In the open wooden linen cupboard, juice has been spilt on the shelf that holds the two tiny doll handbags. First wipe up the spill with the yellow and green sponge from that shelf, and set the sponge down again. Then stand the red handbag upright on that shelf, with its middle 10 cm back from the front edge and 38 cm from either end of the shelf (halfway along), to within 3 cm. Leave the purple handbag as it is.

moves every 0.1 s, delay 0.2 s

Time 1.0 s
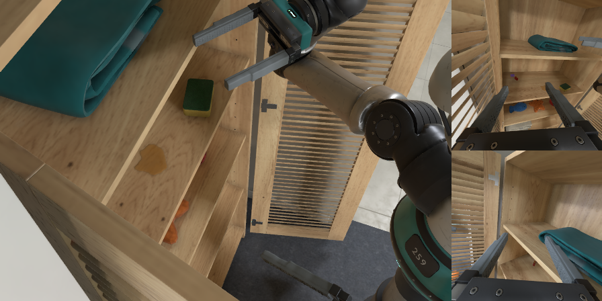C555 R492632384415508448448491585080e531688443 L506655311425530560555478580080e572694245

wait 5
R497500499500509495500
R494501497500518490500
R495503497500522487500
R495506499499525486500
R495510502498527485500e534419499
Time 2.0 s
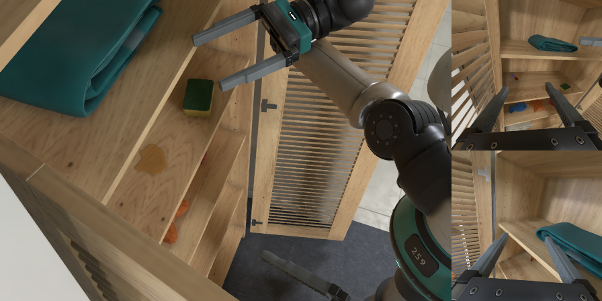C555 R491632384409514460459494591080e536677447 L505655311425530560555478580080e572694245

R497514503497527484500
R498519506496527484500
R499525511495527484500
R501532517494527485500
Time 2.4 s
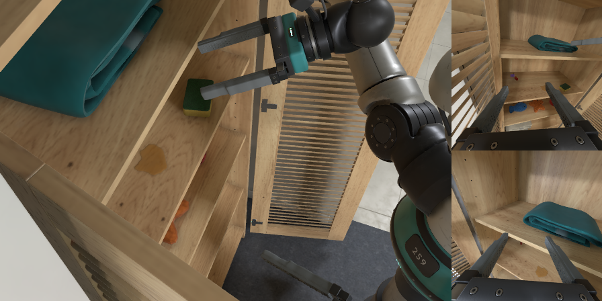C555 R489637384407536497497502600080e550643448 L506655311425530559555478580080e572694245

R502538521493527486500e504476483
R503544525491525487500e505487491
R504546527490523490500e502498500
R503547529489521492500e500508507
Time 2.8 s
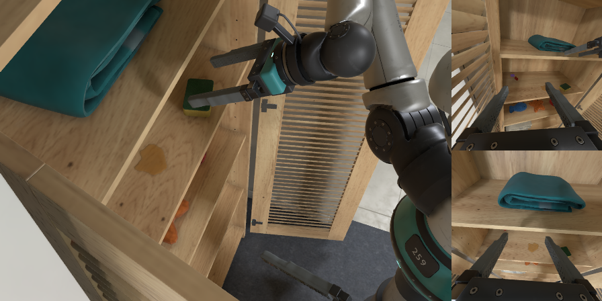C555 R489651391423557529539506592080e553627438 L505655311425530559555478580080e572694245

R502547529490518494500e497518513
R502546530491516496500e501520516
R502545531491515498500e504524517
R501544530492514499500e503530519
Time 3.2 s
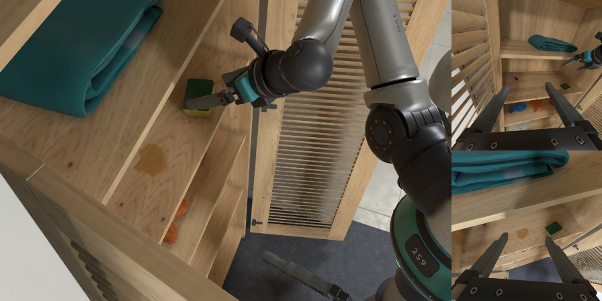C555 R490671403443571540566512574080e553630441 L506655311425530560555478580080e572694245

R500544530492513499500e505529516
R499544531493513499500e512519513
R498542531494512499500e514508508
R497541532494512499500
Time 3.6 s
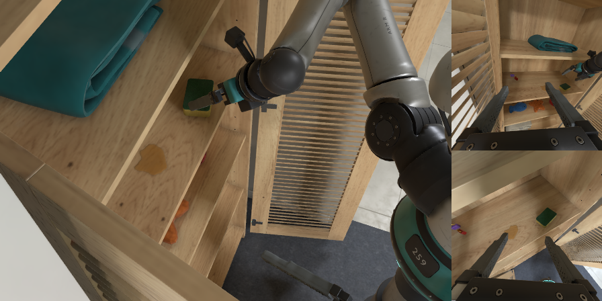C555 R491691417454578542581518556080e555642449 L505655311425530560555478580080e572694245

R495541534495513499500
R493540534496513499500
R492540534497513498500
R490537534498514497500
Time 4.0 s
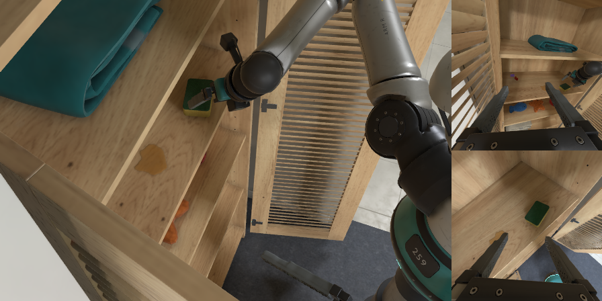C555 R490708429462582542589521540080e559645451 L506655311425530560555478580080e572694245

R487534535499515495500
R485527531501514494500
R487520524502512493500
R492511514502507495500
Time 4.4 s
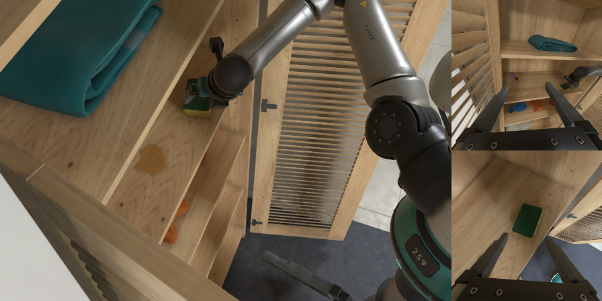C555 R485727446477586546597517517080e553651452 L506655311425530560555478580080e572694245

R496504506501503497500
R499500502
hold
hold
